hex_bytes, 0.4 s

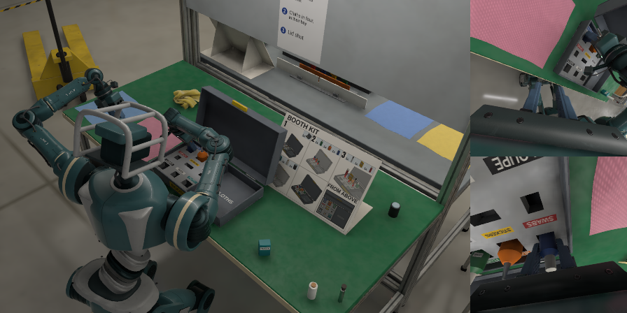R -176 1240 1520, 30 91 28, -67 -1 74, 31. L -449 1101 1498, 42 88 -22, 78 -47 -40, 30. Base. Camera 2094, 1 65 76, 100 -1 0

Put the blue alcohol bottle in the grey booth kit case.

7FF7FF8077EE814807A05800800800800800800B9C800800800
